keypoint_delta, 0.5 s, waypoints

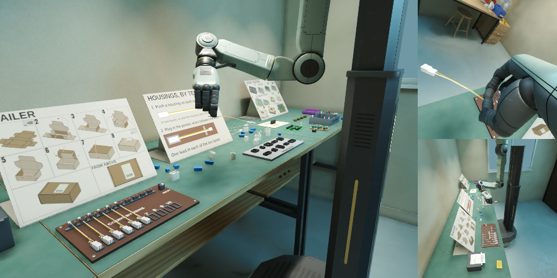R 6 159 834, 0 100 -7, -4 -7 -100, 0, tips 23 50 129, 27 64 130, 8 54 75, -14 52 67. Base. Camera 1157, 0 26 96, 100 2 0

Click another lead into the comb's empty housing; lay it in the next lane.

R500514500500500504500500495t500511494i500491494m500500500r500500500 B500500500
